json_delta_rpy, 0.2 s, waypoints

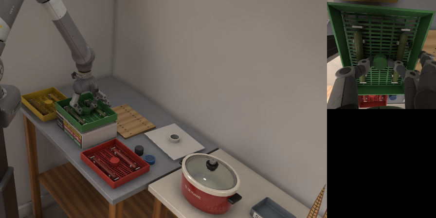R 336 -328 126, 4 -4 -100, 66 -75 5, 33, tips 0 -32 176, 30 104 171, 0 24 178, -30 104 171. Base. Camera -1216 -614 1085, 86 -4 -51, 1 -99 10

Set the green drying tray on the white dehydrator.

{"arm": {"position": {"x": 1.7, "y": -1.2, "z": -7.1}, "grip": 0.12, "thumb": {"thumb_x": 0.0, "thumb_y": 27.9, "thumb_z": -10.2}, "index": {"index_x": 0.0, "index_y": -7.4, "index_z": 4.0}, "middle": {"middle_x": 0.0, "middle_y": -35.0, "middle_z": -16.2}, "ring": {"ring_x": 0.0, "ring_y": -7.4, "ring_z": 4.0}}}
